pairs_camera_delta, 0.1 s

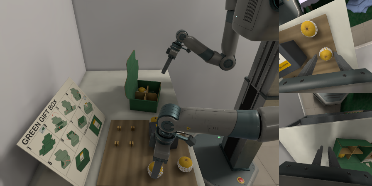R 169 -150 1238, -38 81 45, -20 40 -89, 22. L 64 284 697, -11 80 59, -20 56 -80, 73. Base. Camera 689, -1 -83 -56

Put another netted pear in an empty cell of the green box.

R: position x=+0 y=+0 z=+0 | L: position x=+1 y=+16 z=+10 rotation rx=-0.3 ry=-0.2 rz=+0.3 grip=-3 | base forward=+0 left=+0 turn_left=+0.0
